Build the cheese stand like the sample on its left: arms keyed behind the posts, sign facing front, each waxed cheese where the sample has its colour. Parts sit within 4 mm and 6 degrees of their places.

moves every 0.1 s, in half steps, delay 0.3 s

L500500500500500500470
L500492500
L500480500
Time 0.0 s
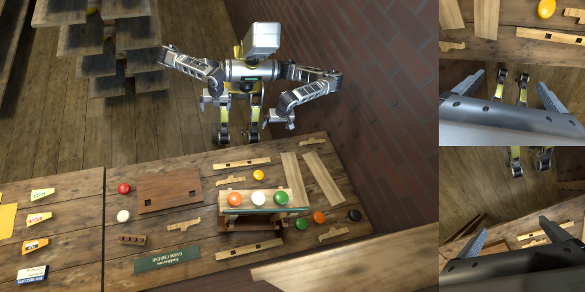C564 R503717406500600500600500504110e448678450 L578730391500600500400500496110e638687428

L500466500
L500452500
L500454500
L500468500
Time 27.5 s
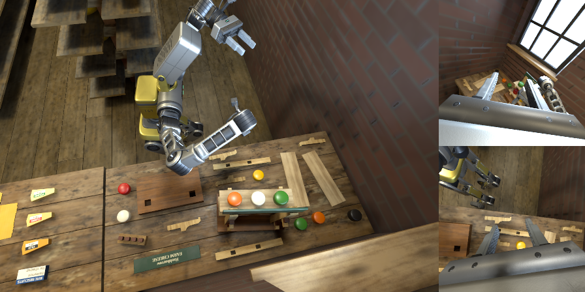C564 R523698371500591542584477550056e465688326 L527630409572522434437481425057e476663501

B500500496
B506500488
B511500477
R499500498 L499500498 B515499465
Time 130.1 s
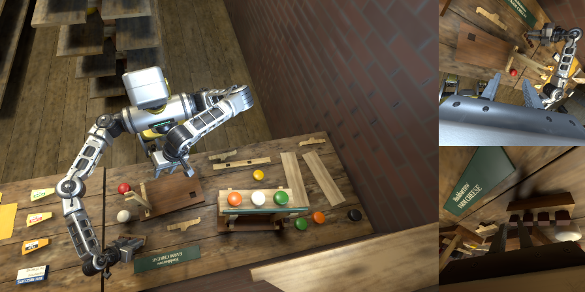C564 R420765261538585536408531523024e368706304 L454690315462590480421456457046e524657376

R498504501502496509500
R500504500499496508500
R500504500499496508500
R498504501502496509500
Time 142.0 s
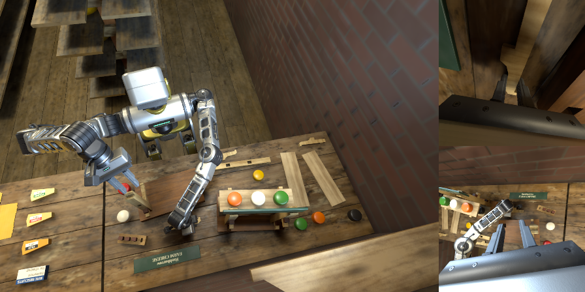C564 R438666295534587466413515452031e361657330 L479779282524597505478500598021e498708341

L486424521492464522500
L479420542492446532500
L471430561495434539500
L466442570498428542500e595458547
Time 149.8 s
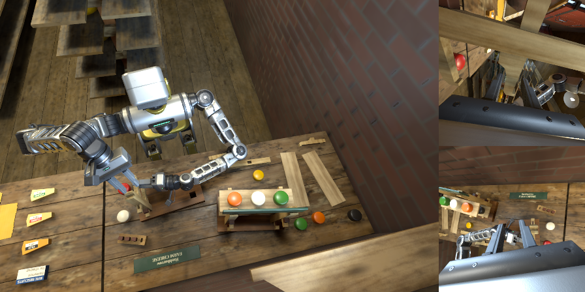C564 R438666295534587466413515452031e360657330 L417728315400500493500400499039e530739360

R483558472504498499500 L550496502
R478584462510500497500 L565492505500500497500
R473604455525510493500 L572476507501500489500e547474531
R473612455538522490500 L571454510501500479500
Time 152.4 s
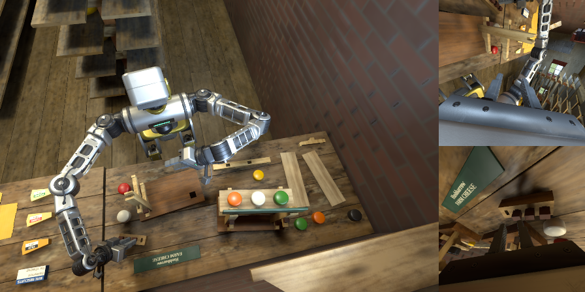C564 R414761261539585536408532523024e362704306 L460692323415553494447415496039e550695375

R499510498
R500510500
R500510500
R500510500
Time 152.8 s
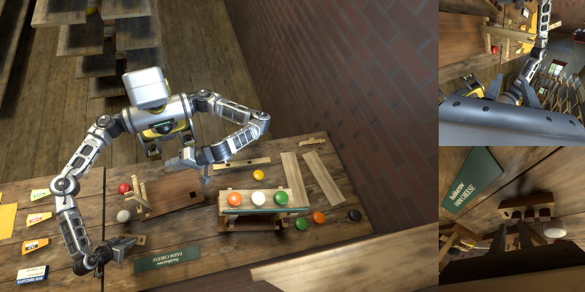C564 R413762261539585536408532523024e362705306 L460692323415553494447415496039e550695375

R499508498
R497504500
R494502502501500502500
R494502502501498504500
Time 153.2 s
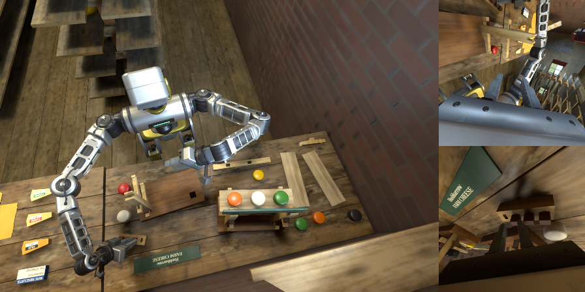C564 R413765261539585536408532523024e362706306 L460692323415553494447415496039e550695375

R497502500501498507500
R500504500499496508500
R498504501500496510500
R498502501502496509500
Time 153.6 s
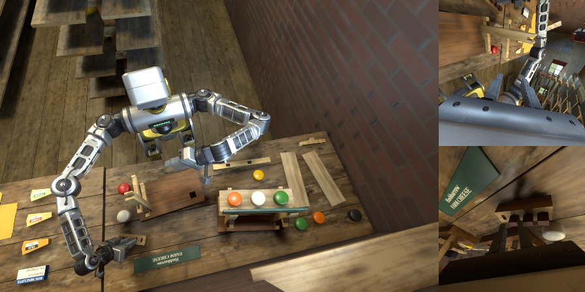C564 R413765261536586537407530522024e363705305 L460692323415553494447415496039e550695375

R500502500502496509500
R500504500501496507500
R500504500501496507500
R498504501500496510500
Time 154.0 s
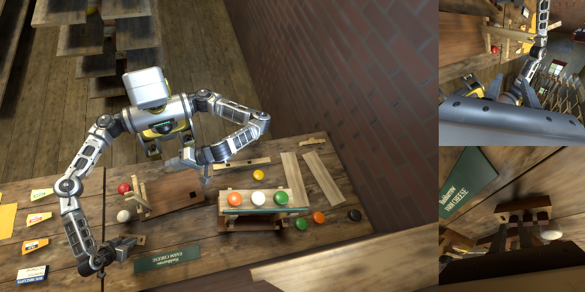C564 R413765261530587539405524520024e366705305 L460692323415553494447415496039e550695375

R501504502500496510500
R501506502500496510500
R498506501500496510500
R498504501500496510500
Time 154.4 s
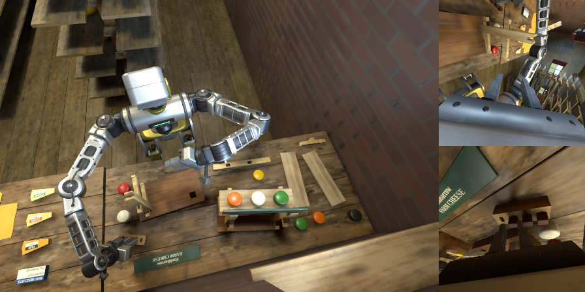C564 R413766262523589539403517517024e369705304 L460692323415553494447415496039e550695375

R500506500503494510500
R500506500503494510500
R501508502500496510500
R501506502500496510500
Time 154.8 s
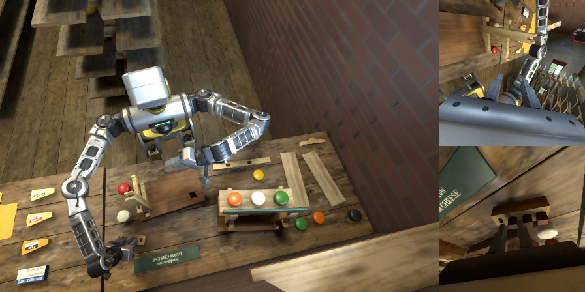C564 R413767262513590542401509513024e374705303 L460692323415553494447415496039e550695375

R501508502500494510500
R500508500
R500508500500498503500
R500508500
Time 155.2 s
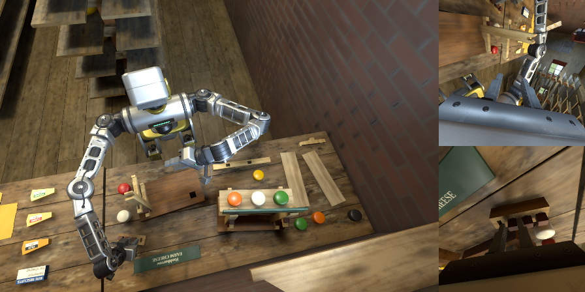C564 R413768262506591542401502510024e378705303 L460692323415553494447415496039e550695375

R503508500501500502500
hold
R500502500
hold
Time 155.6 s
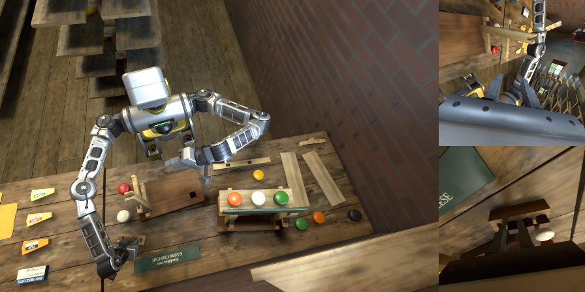C564 R413770262504591542400500509024e379706302 L460692323415553494447415496039e550695375

hold
R500500500498500501476
hold
hold
hold
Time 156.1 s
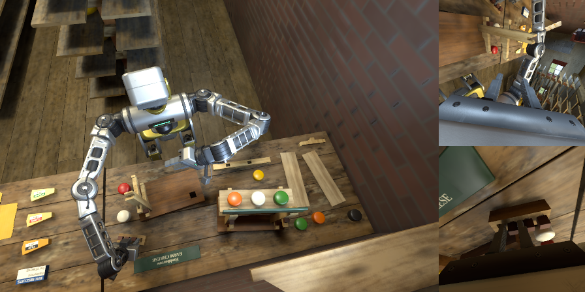C564 R413770262504590542400500509024e380706302 L460692323415553494447415496039e550695375

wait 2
R500484500
R500466500
R501448502
R505438509
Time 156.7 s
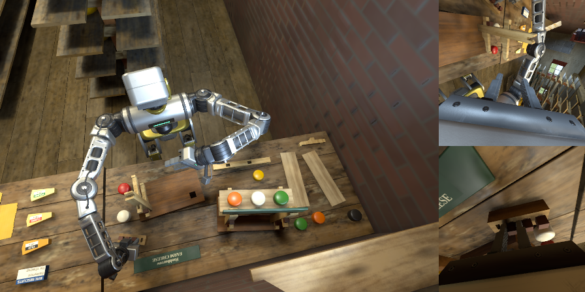C564 R413770262504591542400500509019e379706302 L460692323415553494447415496039e550695375

R509438531
R510446555
R495458568502500499500
R475470565e427466524
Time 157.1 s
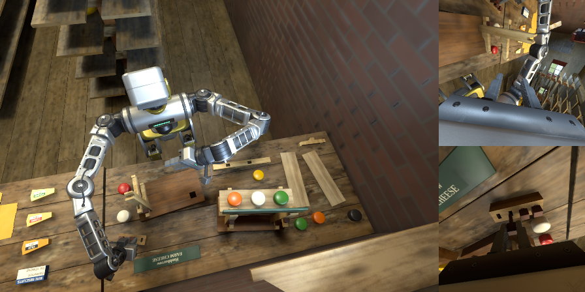C564 R414759263504591542400500509019e375699304 L460692323415553494447415496039e550695375

R471482548
R478492530
R489498511
hold
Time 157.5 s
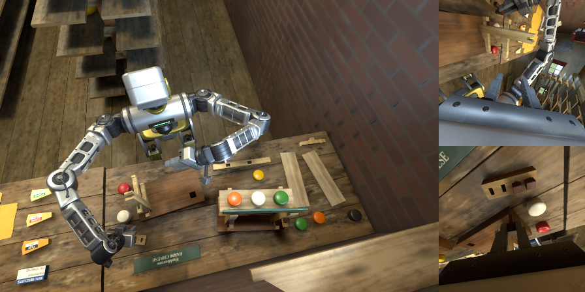C564 R411751277504591542400500509019e361692308 L460692323415553494447415496039e550695375

R500500500
hold
hold
B499500495
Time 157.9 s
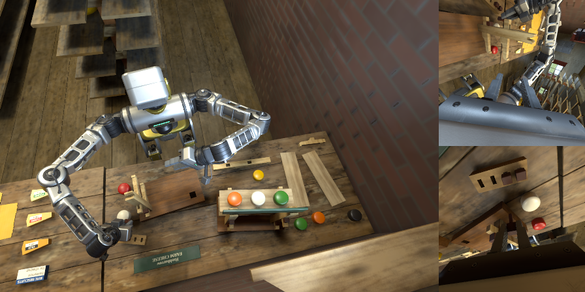C564 R409750279504591542400500509019e359691309 L460692323415553494447415496039e550695375

B497500485
B494500474
R496500501 B492500464
B490500454
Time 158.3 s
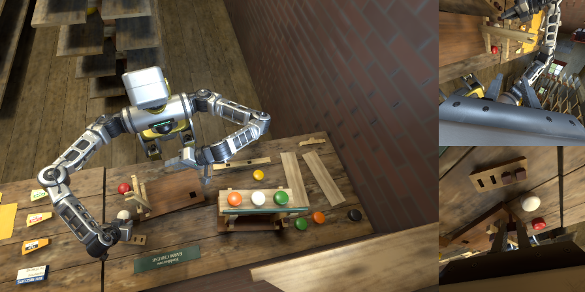C564 R408750280504591542401500510019e357691311 L459692323415553495447415496039e549695373

L497500500 B488501445
B486501438
B485501432
R498500501 B484501426
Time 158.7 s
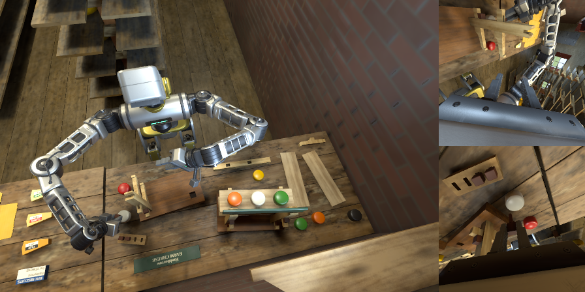C564 R392750287509591541402500522019e344691326 L448692324415553505447415503039e542695362

B484501422
B483501420
B482502419
B482502419
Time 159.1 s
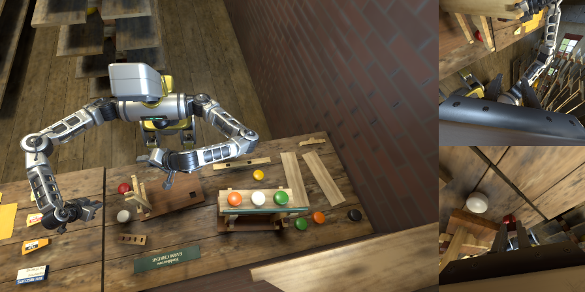C564 R363750307519591538410500544019e327691353 L426692330419553525449415515039e528695346

B483501421
B484501425
B485501430
B486501435
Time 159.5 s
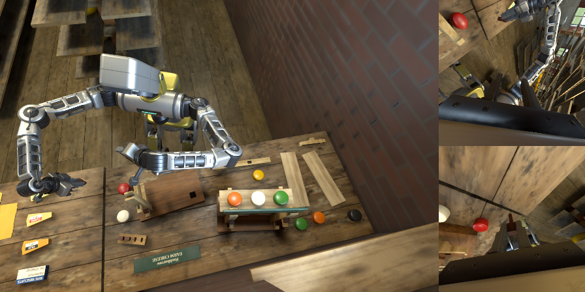C564 R342750331526591533422500562019e315691387 L409692340426553541453415525039e509695332

B488501443
B490501451
B492500461
R500500497 L502500499 B494500471
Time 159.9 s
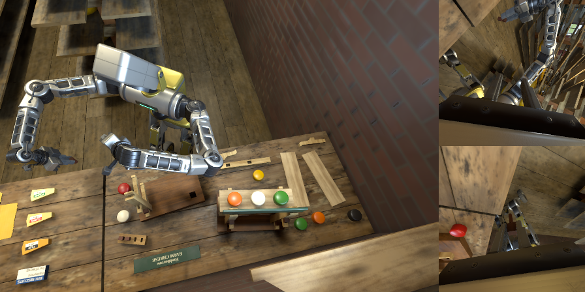C564 R327750357533591527436500577019e312691416 L394692352436553555459415534039e492695324

R500500497 B496500481
hold
L503500498
R502500499
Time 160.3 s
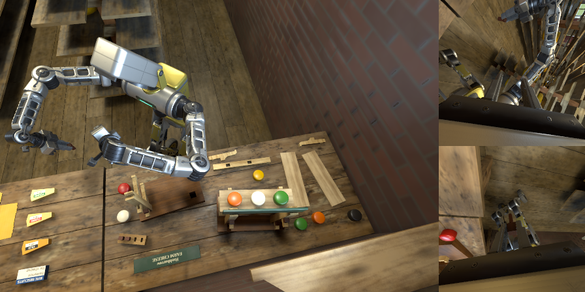C564 R321750371535591523444500583019e313691430 L387692360442553562463415539039e483695322

hold
L498500501
hold
hold
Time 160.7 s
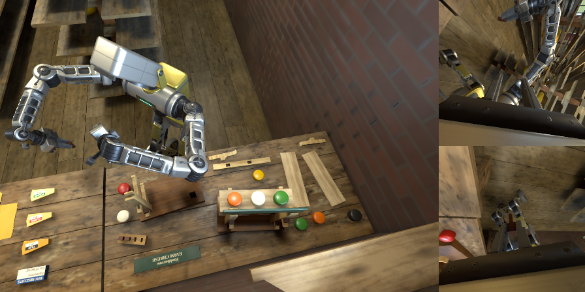C564 R321750372535591523445500583019e313691430 L387692360442553562464415539039e483695322

hold
R516492500
R533484500
R564476501
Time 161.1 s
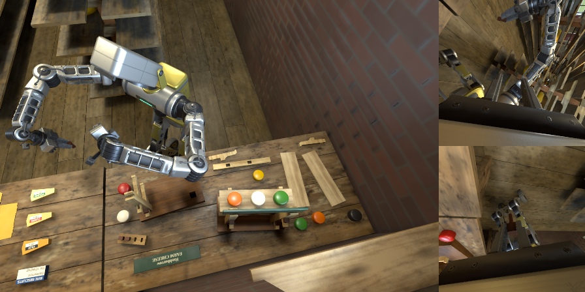C564 R321750372535591523445500583019e313691430 L387692360442553562464415539039e483695322

R590470501498500501500
R609466496487504505500
R615470491475508510500
R613476485465510514500e507462525
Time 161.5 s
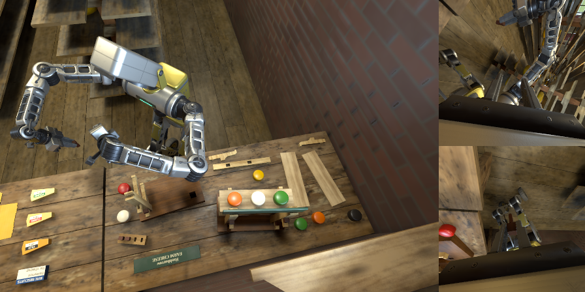C564 R333746372535591523445500583019e313688431 L387692360442553562464415539039e483695322

R608480482461510515500e512458519
R604484480457512516500
R600490475455512517500
R595496472455512520500
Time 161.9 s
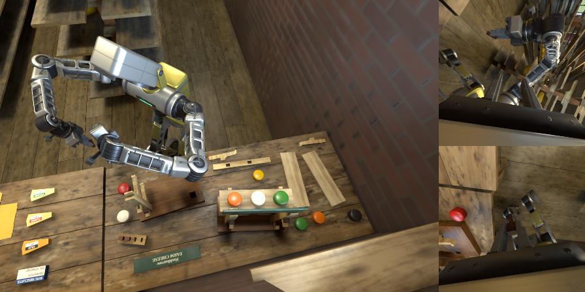C564 R357740369526597500449514585019e315680435 L387692360442553562464415539039e483695322

R591502470455512520500
R587512468453504521500
R581522464453494527500
R569536459456484537500
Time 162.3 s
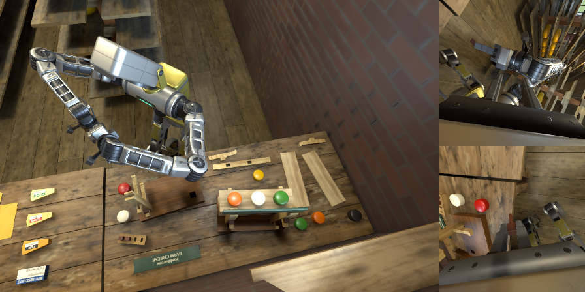C564 R377739363509594466453534582019e323669431 L387692360442553562464415539039e483695322

R558550454457474546500
R541562452461468554500e585544375
R524572453464468558500e558596373
R510578457468470560500e549620388
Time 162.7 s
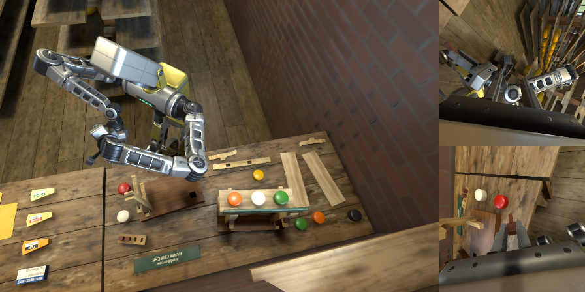C564 R392747355492578438434542562019e343661411 L387692360442553562464415539039e483695322

R499580463471474561500e547624410
R495572474478480553500e535614437
R492562483484488541500e526596459
R493546491489494529500e522568476
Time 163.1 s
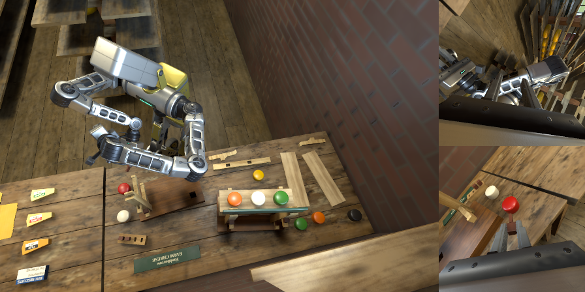C564 R396765346478553418407515535019e355683388 L387692360442553562464415539039e483695322

R493532495494496518500
R496516498
hold
hold
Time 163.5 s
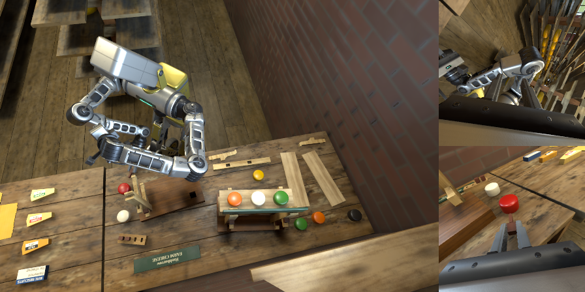C564 R394773344474543414404501529019e360698382 L387692360442553562464415539039e483695322

hold
R499508498
R499518498498502501500e495524497
R499520498e493534498
R497516500e486530501
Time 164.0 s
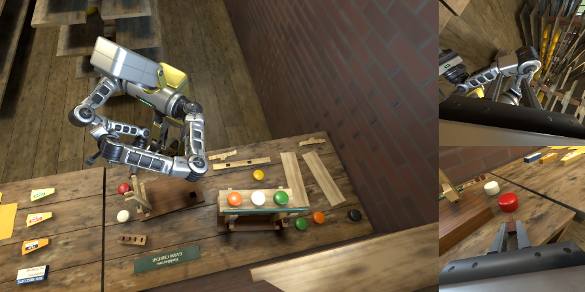C564 R394775344473543414404500529019e360699382 L387692360442553562464415539039e483695322

hold
R500502500
hold
hold
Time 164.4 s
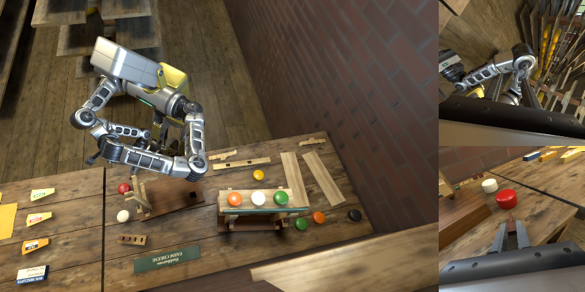C564 R394778344472542413405500530019e358705381 L387692360442553562464415539039e483695322

R500502500500500500519
hold
hold
hold
hold
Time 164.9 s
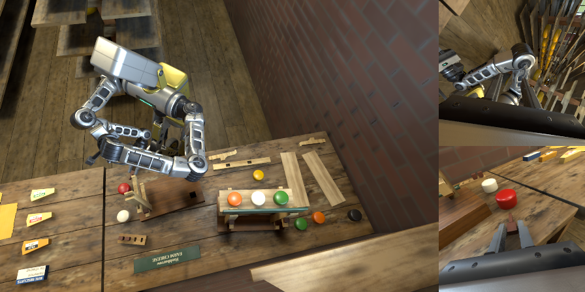C564 R394778344472542413405499530038e358705381 L387692360442553562464415539039e483695322

hold
R503492513 L500500500500500500497
R507486528
R513478543
R512474551501504502500
R489474544508514501500
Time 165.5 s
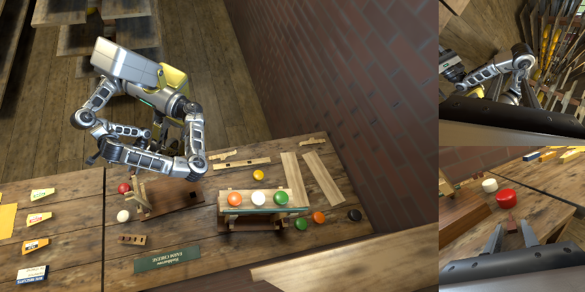C564 R395776346472542413405500530038e358705381 L387692360442553562464415539036e483695322

R458476530517524502500
R427472514527528509500e448458525
R408468506538524516500e437436539
R401466504545518515500
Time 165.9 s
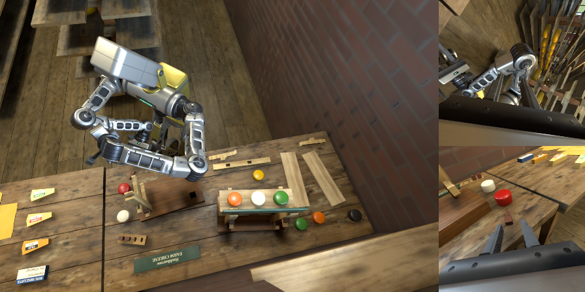C564 R390770356462549421409495541038e356703382 L387692360442553562464415539036e483695322

R404466507550514509500
R412462511552506498500
R424456514551498488500
R438446515543488477500
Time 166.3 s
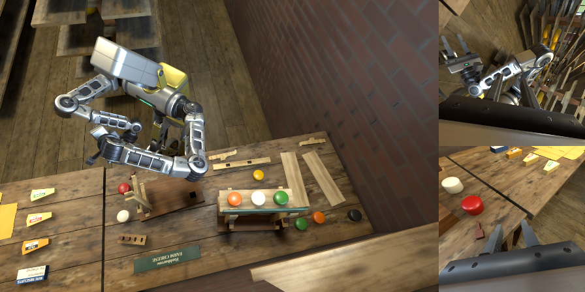C564 R372764357449564443415474547038e340689394 L387692360442553562464415539036e483695322

R453436514534478469500
R461426512519470465500
R470424511506466465500
R475432510498470471500
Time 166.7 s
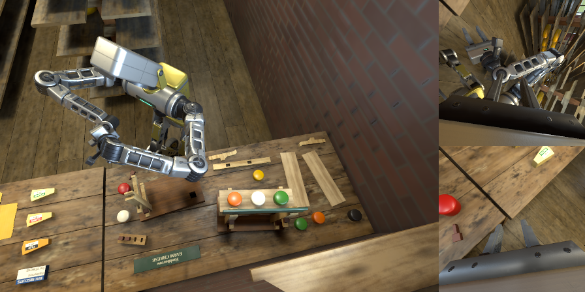C564 R358751360469588464407478528038e322681418 L387692360442553562464415539036e483695322

R479442509492476481500 L500502500
R487460505493484488500e486508554 L496514495
R492476503495490494500 L490530490496500501500
R498490501498496497500 L482552484476506511500
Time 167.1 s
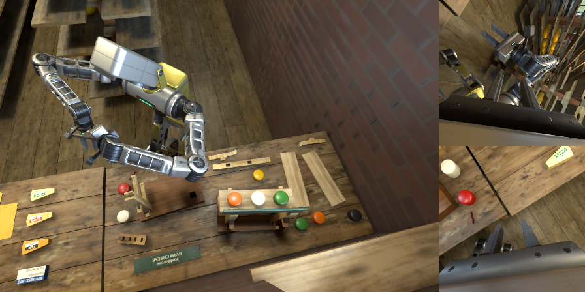C564 R353738362492591459401496511038e312684441 L387692360442553562464415539036e483695322

R500498500 L478570482452512520500
L478580482433520527500
L481580482421526529500e500502500
L485578481416532525500e500500500
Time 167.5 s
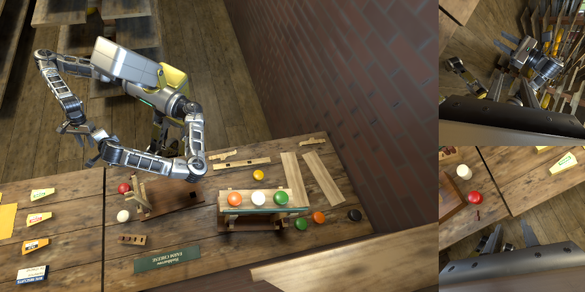C564 R352735362497590456400500506038e312684445 L383702357441559555472421554036e482698321

L489574483415536521500e496496501
L492572486414538514500e490494500
L495566487413540509500e486490501
L496564488416542503500e480488500
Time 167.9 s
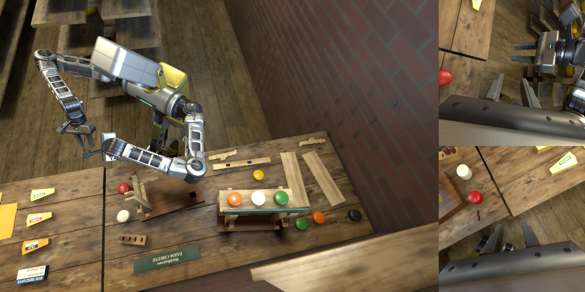C564 R352735362497590456400500506038e312685445 L380719353437572529502464593036e482699321

L500564490416544497500e474482503
L504564492416544490500
L507560492418544483500
L509560495420544476500
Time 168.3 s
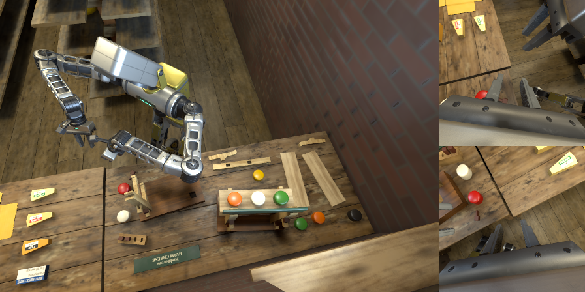C564 R352735362497590456400500507038e312684445 L379734351439579500533525591036e478696321

L512558496421544470500
L516558500422544465500
L521558504425542460500e413466528
L528558506430540453500
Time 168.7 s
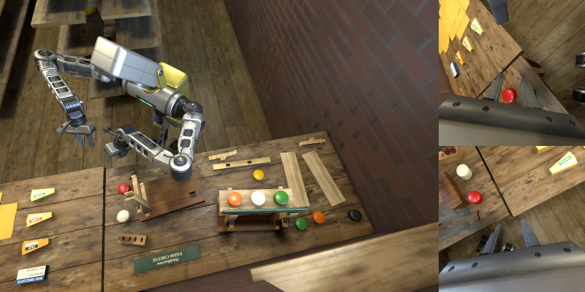C564 R352735362497590456400499507038e312684445 L381747350447580471564560548036e467692323

L532556508434538448500
L537554514437534445500
L542550518444528445500
L542540518455520452500
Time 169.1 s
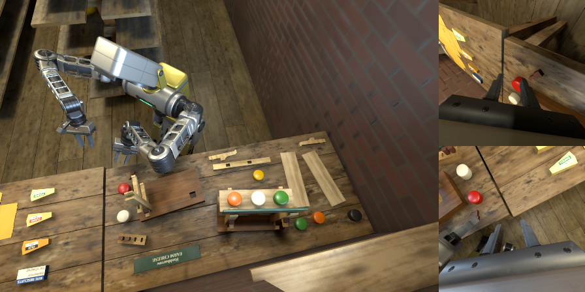C564 R352735362497590456400499507038e312685445 L387759351460572444589545494036e447686331

L538530516466512463500
L529522511478504479500
L518514506490496490500
L508506501496496498500
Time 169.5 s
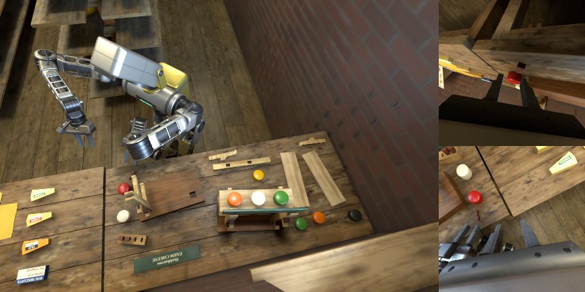C564 R352735362497590456400499507038e312685445 L395768354472561426595506469036e428688343

L503502500
hold
hold
L497512487502498499500
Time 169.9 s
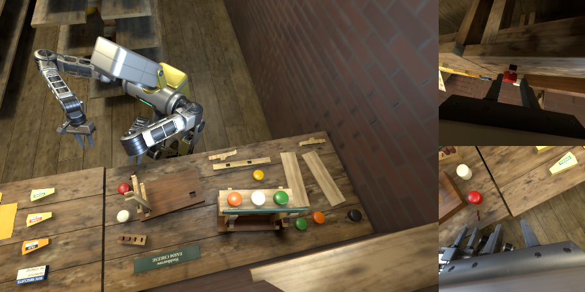C564 R352735362497590456400499506038e312685445 L397769355475558422595500470036e424690345

L493524472
L488532459502498499500
L484536454
L488528461
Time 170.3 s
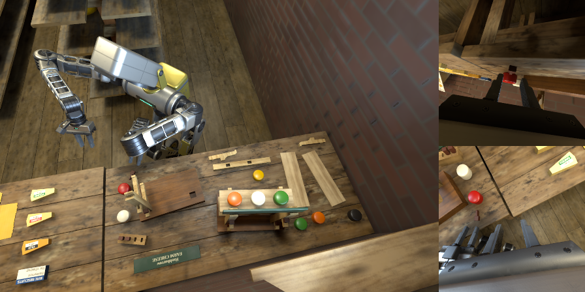C564 R352735362497590456400500506038e312685445 L397772352476558422596500471036e425691344

L494518477
L497508490
hold
L500500500
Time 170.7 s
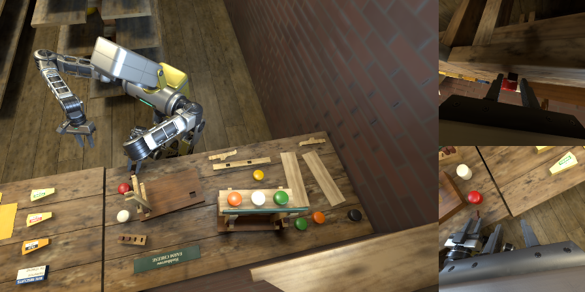C564 R352735362497590456400500507038e312685445 L394778345477559422596500471036e427693342

hold
L500500500500500500464
hold
hold
hold
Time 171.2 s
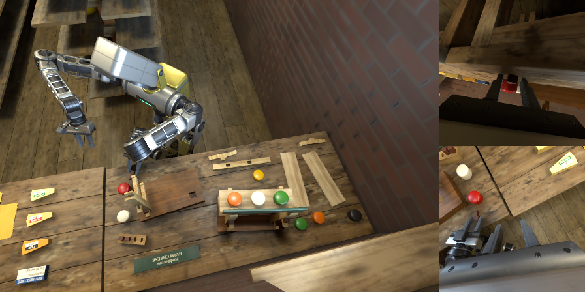C564 R352735362497590456400500507038e312685445 L394778344477559422596500471035e427693341

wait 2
L501484502
L501462502
L500430503e526442500
L501408504e537424502
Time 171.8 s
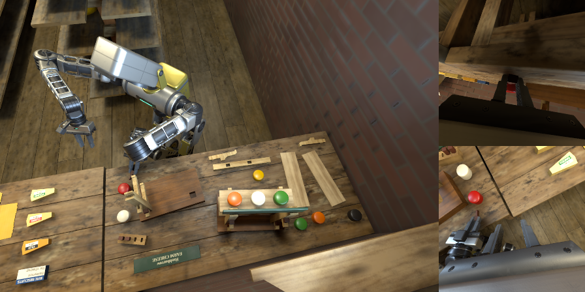C564 R352735362497590456400500506038e312685445 L394778344477559422596500471019e427693341

L501404502
L500414497
L499438496
L499462496
